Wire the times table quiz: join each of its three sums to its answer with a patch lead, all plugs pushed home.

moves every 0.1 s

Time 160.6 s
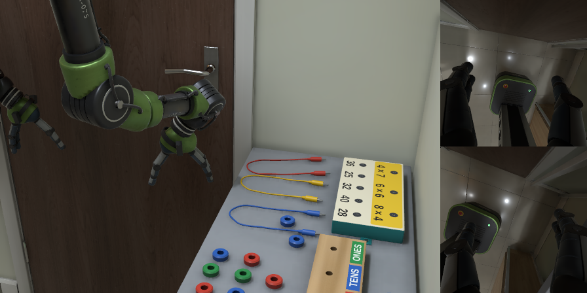C527 R474681565502599515599496513126t500425646i512574647m488574647e443598492 L368681611518598512597485478126t500575645i512426647m488426647e334599528

R500499499 L500499499
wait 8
R499499499 L500498499t500499500i500501500m500501500
R499492499503500498500 L501492498503500499500t500491500i500509500m500509500
R499484499506500496500 L502485497506500499500t500488500i500512500m500512500
R499472499509499493500 L503482496508496497500t500489500i500511500m500511500
R499461499511498491500 L504483496508491495500t500489500i500511500m500511500
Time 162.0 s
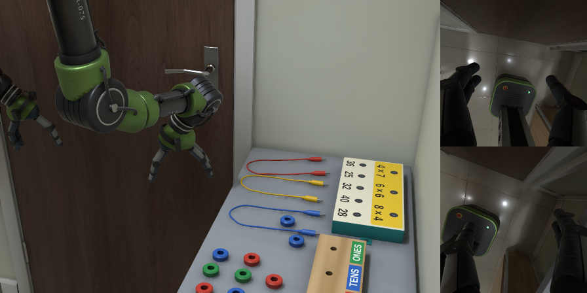C527 R474676565505598520599492513126t500425646i512574647m488574647e440598488 L369677611519597517597485479109t500564646i512438647m488438647e333599524

R500449500513497489500 L506486495508486493500t500489500i500511500m500511500
R501440501514497487500 L507487494508483492500t500489500i500511500m500511500
R502435503514496486500 L509486493508481491500t500489500i500511500m500511500
R502434504514496486500 L510485493508480490500t500489497i500511496m500511496
R503437504513496487500 L511485493507479489500t500489493i500511492m500511492
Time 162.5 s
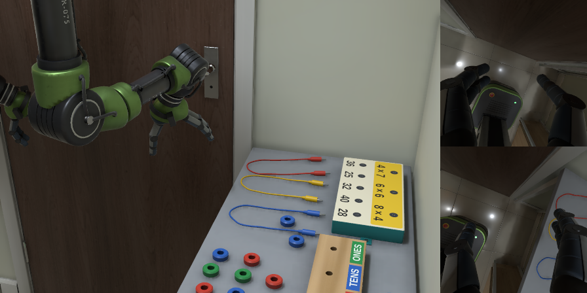C527 R475653566521590539595472515126t500425646i512574647m488574647e432599476 L372671609523592532597476499075t500547645i512455646m488455646e331598510

R503442504511496488500 L512485492506479488500t500488486i500513485m500513485
R503450504508496489500 L513485492505479487500t500488486i500512487m500512487
R503457504507496490500 L514486491504479487500t500489491i500511492m500511492
R503467503505496492500 L515486491503479487500t500489496i500510497m500510497
R502475502503497493500 L515486490501480487500t500491499i500506500m500506500
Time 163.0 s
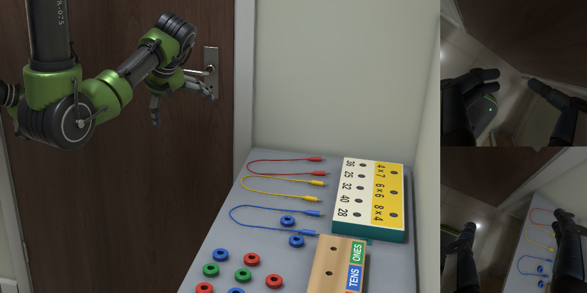C527 R477632569531580551589456515126t500425646i512574647m488574647e429599472 L378665607527585545588459525038t500529630i512473631m488473631e326595499

R501485501 L516486490500480486500i500505500m500505500
L517486490499480486500t500497498i500502499m500502499
R500497500 L518486490498480486500t500493497i500506498m500506498
L518487489496480487500t500497499i500502499m500502499
L518488489494480487500t500495498i500504499m500504499
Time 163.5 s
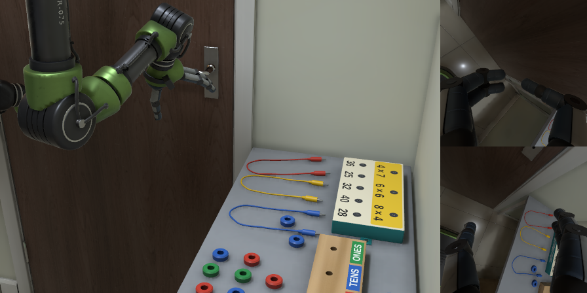C527 R477629569533579552587453516126t500425646i512574647m488574647e430599472 L385660603529581552568445549022t500519628i512480630m488480630e317593496

L519487490493480487500t500503502i500499501m500499501
L519488491493481488500
L518488491492481488500m500498501
L517489491491481489500
L517490491490480489500
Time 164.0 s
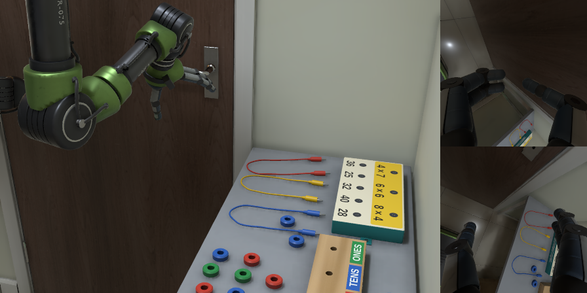C527 R477629569533579552587453516126t500425646i512574647m488574647e430599472 L393655599529581551541442570026t500522629i512479630m488479630e310593503

L516492491489480490500
L516492492489481491500
L515492492488481492500
L515493493488481492500
L513494493487481493500
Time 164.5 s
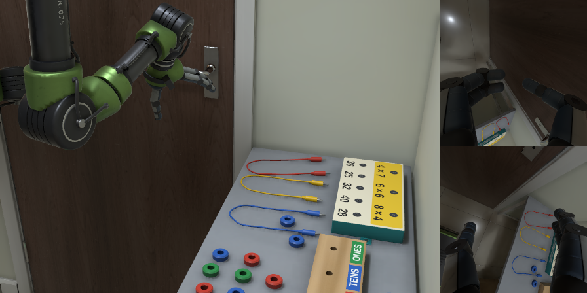C527 R477629569533579552587453516126t500425646i512574647m488574647e430599472 L400652596527585545511451586026t500522629i512479630m488479630e311595511

L513494494487481493500
L512494494486481494500
L512494494486481495500
L511494494485480496500
L511495495485481496500
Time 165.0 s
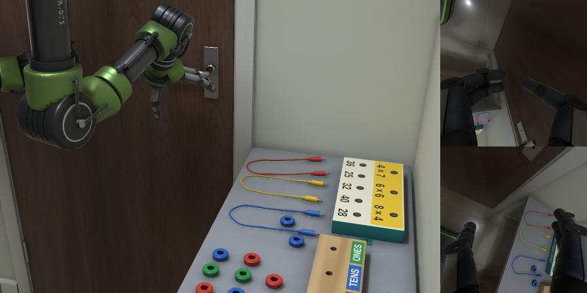C527 R477629569533579552587453516126t500425646i512574647m488574647e430599472 L405650594523591535483468593026t500522629i512479630m488479630e319598517

L510495495485481497500
L510495495485481497500
L509495495484481498500
L509496496484482499500
L508496497484482500500
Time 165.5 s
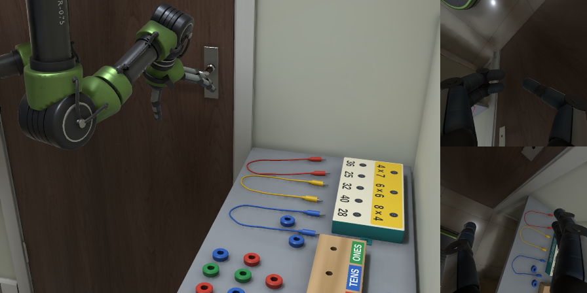C527 R477629569533579552587453516126t500425646i512574647m488574647e430599472 L409648592520596521456490589026t500522629i512479630m488479630e330599523

L507497497484483501500
L505497498485484502500
L504497498486486502500
L503498499488488502500
L503498499489489502500
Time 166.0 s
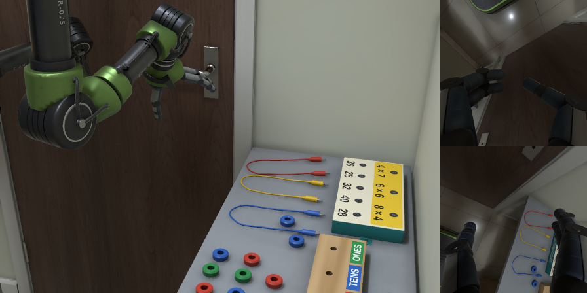C527 R477629569533579552587453516126t500425646i512574647m488574647e430599472 L411648591515599504438506578026t500522629i512479630m488479630e341599529

L502499499491492502500
L501499499493494502500
L500499499496496501500
hold
hold
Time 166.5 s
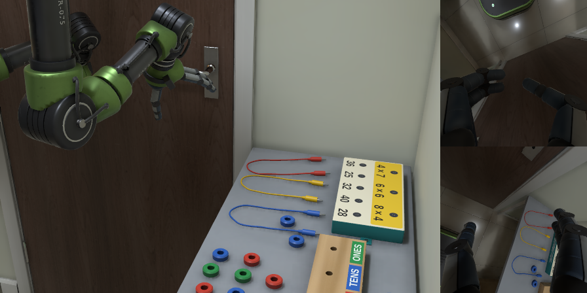C527 R477629569533579552587453516126t500425646i512574647m488574647e430599472 L412647591513599497431512571026t500522629i512479630m488479630e345598532

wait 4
R499499499
hold
hold
B501500498
B503500492
B507501484
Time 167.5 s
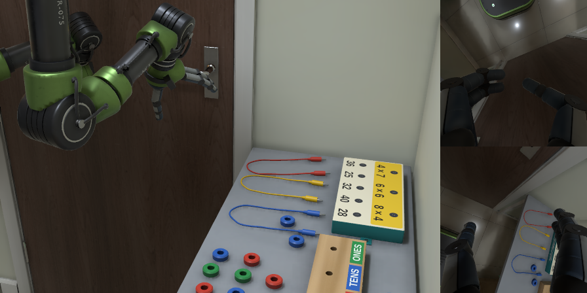C527 R479628568534579552587453515126t500425646i512574647m488574647e430599472 L414647590513599496432512572026t500522629i512479630m488479630e346598533

B511501474
B515501466
B519501457
B522501450
B525501442
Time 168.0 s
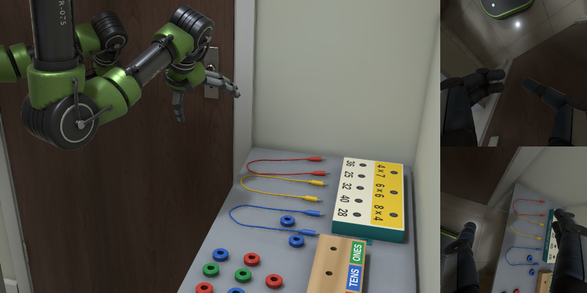C527 R494629561541579546588453502126t500425646i512574647m488574647e431599473 L433647593513599494443512582026t500522629i512479630m488479630e356598545

B527501436
R499499499 B530501431
B532501426
B534501422
B535501418
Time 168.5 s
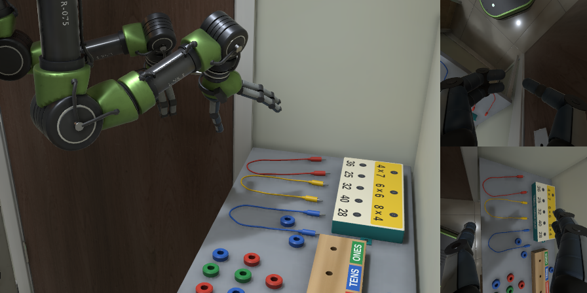C527 R517628542552579533585453479126t500425646i512574647m488574647e433599473 L467647588511599491467512594026t500522629i512479630m488479630e379598562

B536500417
B536500416
B536500415
B536501416
B536501418
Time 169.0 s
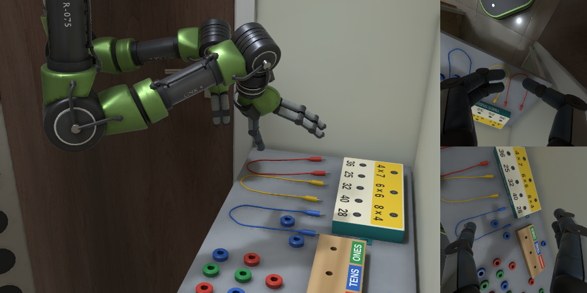C527 R537628512560579516575453453126t500425646i512574647m488574647e436599473 L503647572507599489497512599026t500522629i512479630m488479630e411598574

B534501421
B532501425
B530501430
L498499499500500500500 B528501435
B525501441
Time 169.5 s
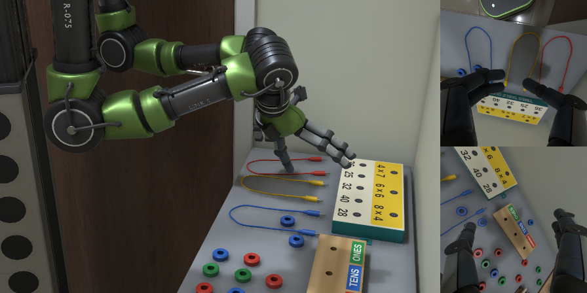C527 R546629484562579500560453436126t500425646i512574647m488574647e438599472 L529647551504599487523512597026t500522629i512479630m488479630e442598576

B522501448
B519501456
B516501464
B512501472
B508501481
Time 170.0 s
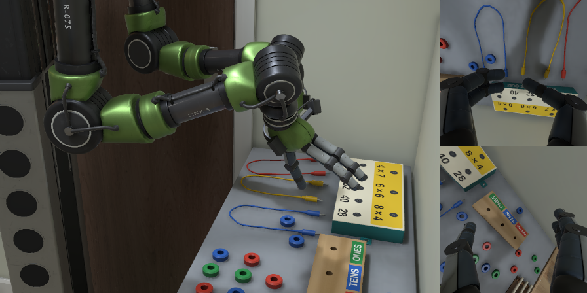C527 R548629468561579491551453428126t500425646i512574647m488574647e439599472 L540647536502599487536512592026t500522629i512479630m488479630e459598573

B504500491
hold
hold
hold
hold
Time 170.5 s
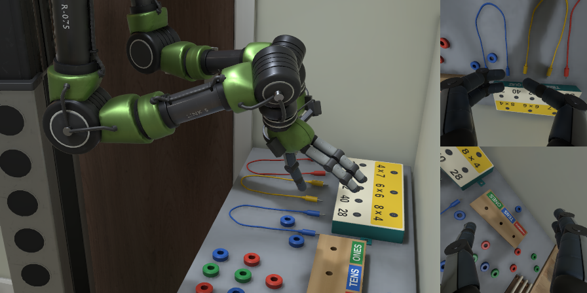C527 R547628467561579491550453427126t500425646i512574647m488574647e440599471 L540647535502599487537512592026t500522629i512479630m488479630e460598573

hold
hold
R499505500e500505500 L499505500e500505500
R498513500e500514500 L498513500e500514500
R498523500e500522500 L498523501e500522500
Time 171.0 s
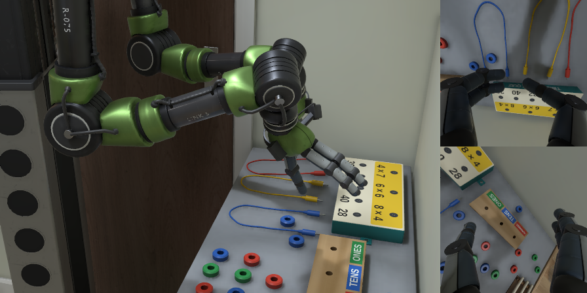C527 R547631467561579491550453428126t500425646i512574647m488574647e440600471 L540650535502599487537512592026t500522629i512479630m488479630e460599573

R499530501e499526500 L499530501e500527500
R499531501e499527500 L500531501e500527500
R499530501e500527500 L500530500e500527500
R499527500e500527500 L499527500e500527500
R499522500e502527500 L499522500e500527500
